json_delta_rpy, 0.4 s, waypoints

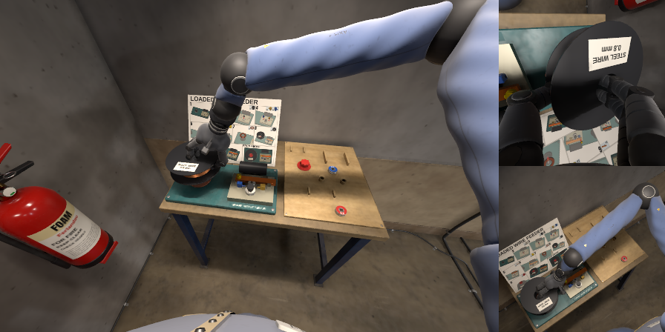R 608 253 139, 7 42 -90, 15 89 43, 45, tips 0 -33 176, 15 34 179, -15 35 179. Camera 139 12 614, 70 10 -71, 15 -99 0

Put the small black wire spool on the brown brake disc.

{"arm": {"position": {"x": 0.3, "y": -2.0, "z": -4.0}, "rotation": {"roll": 1.9, "pitch": -0.3, "yaw": 0.0}, "grip": 0.20, "thumb": {"thumb_x": 0.0, "thumb_y": 20.0, "thumb_z": -6.0}, "index": {"index_x": 0.0, "index_y": -15.1, "index_z": -5.1}, "middle": {"middle_x": 0.0, "middle_y": -14.2, "middle_z": -4.4}}}
